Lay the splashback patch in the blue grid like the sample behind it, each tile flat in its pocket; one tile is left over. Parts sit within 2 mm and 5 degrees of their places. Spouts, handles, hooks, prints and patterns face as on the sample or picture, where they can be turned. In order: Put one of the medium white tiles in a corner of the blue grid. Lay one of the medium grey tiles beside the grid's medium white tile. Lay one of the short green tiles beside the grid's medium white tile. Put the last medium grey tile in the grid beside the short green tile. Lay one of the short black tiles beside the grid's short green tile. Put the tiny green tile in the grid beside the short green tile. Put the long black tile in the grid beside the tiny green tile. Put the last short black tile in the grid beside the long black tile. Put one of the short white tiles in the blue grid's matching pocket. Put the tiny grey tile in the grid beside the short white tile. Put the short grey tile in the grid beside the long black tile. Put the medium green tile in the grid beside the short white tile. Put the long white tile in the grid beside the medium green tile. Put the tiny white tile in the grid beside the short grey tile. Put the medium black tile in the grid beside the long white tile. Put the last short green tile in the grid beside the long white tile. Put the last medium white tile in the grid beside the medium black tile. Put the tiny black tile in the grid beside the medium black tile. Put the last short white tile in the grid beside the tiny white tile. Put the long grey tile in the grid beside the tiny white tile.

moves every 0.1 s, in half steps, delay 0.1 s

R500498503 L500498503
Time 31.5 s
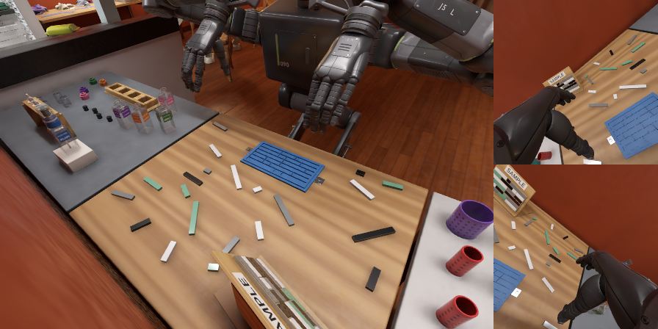C542 R475569411500600500436500423096t515488623i521606624m504606625r487607622l472604602e433530483 L538568361500600500564500577096t515512623i521394624m504394625r487393622l472396602e624553361

Lm500502500
Li498500500m500519499r500511501l500502501
Li496500500m500544485r500542494l502524507
Li495500500m501554462r502563467l506554496
Lm502539457r503549448l507560468
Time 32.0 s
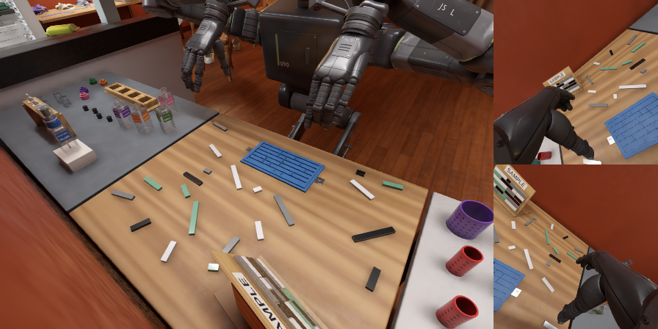C542 R475569411500600500436500423096t515488623i521606624m504606625r487607622l472604602e433530482 L538568361500600500564500577080t515512623i517394624m505440608r488440612l475425609e624553361

Li498500500m502516471r502521458l504536455
Lm501504488l501510466
Lm500501494l500500487
Lm500500495r500500498
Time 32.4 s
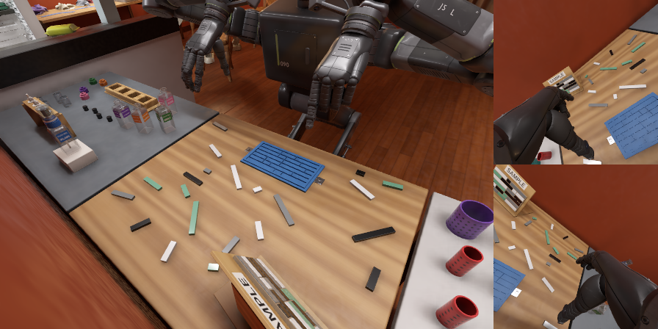C542 R475569411500600500436500423096t515488623i521606624m504606625r487607622l472604602e433530482 L538568361500600500564500577072t515512623i515395624m506457577r490461570l478462563e624553361

Rm500498500 Lr500500498l501500498
Ri498500500m500481499r500489501l500498501 Lr500500498
Ri496500500m500456485r500458494l502476507 Lr500500498
Ri495500500m502446462r502437467l506446496 Ll500499499
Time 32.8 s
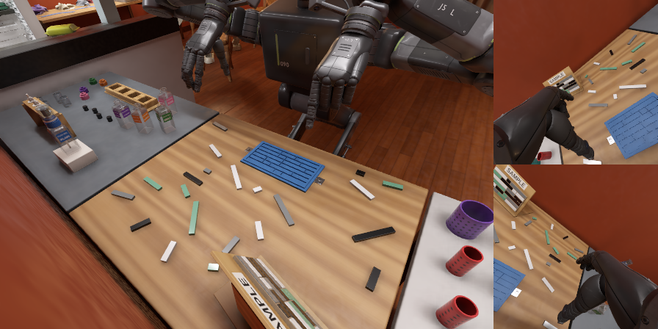C542 R475569411500600500436500423091t515488623i519605624m504582622r487588622l472597606e433530482 L538568361500600500564500577072t515512623i515394624m506456574r490461568l479462561e624553361

Rm502461457r503451448l507440468
Ri498500500m502484471r502479458l505464455 Lr500499499l500499499
Rl501490466
Rm500499494l500501485
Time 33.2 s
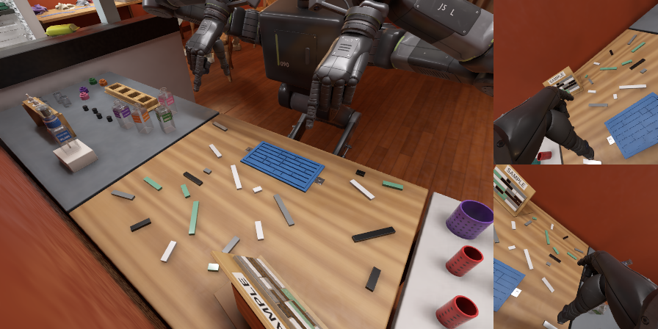C542 R475569411500600500436500423072t515488623i515605624m506544579r490539571l479538566e433530482 L538568361500600500564500577072t515512623i515394624m506456574r490460567l479461560e624553361

Rm500500495r500500498
Rr500500498l500501497
R506502503500500494500r500500498
R514506503500500489500r500500498
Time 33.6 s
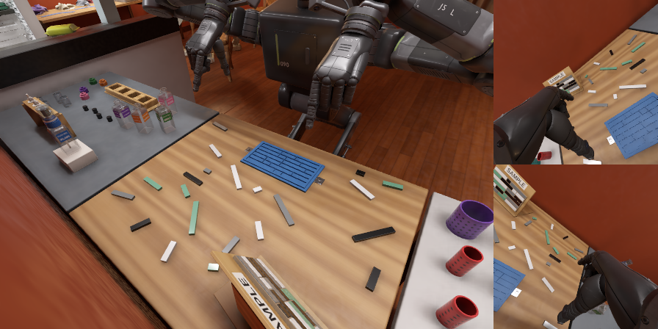C542 R476569411501600500436501423072t515488623i515606624m506544574r490539568l478539560e433530482 L538568361500600500564500577072t515512623i515394624m506456574r490460567l479461560e624553361

R523512504501500480500e496510501
R531518507502502473500r500501499l501500500e491514505
R539520507504504463500r500501499e493516504
R551520508504504455500e490524504
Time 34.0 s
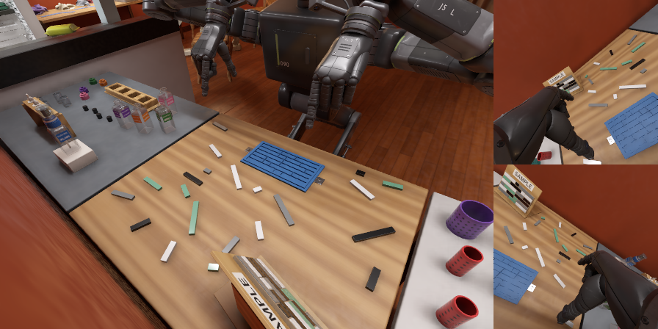C542 R483573411519598502436514424072t515488623i515606624m506544574r490540567l479539560e431533483 L538569361500600500564500577072t515512623i515394624m506456574r490460567l479461560e624553361

R561514509506506448500e488524505
R569512512509510439500e487530507
R575502513512514431500e487534507
R579490514514518424500e485538511
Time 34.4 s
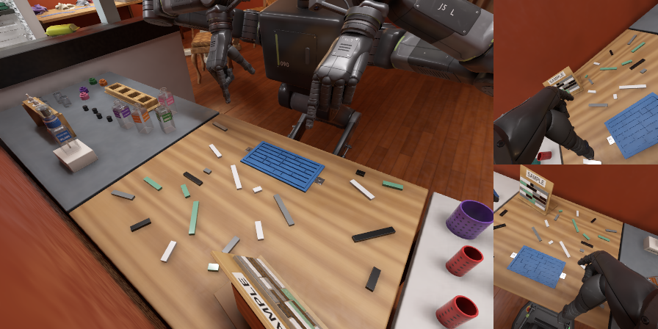C542 R501574413564577505446549432072t515488623i515606624m506544574r490540567l479539560e429539484 L538568361500600500564500577072t515512623i515394624m506456574r490460567l479461560e624553361

R577476513519522417500e484542515
R573460508523526410500e487546512
R565442502529532405500e485550516
R550428495535536399500e488552517
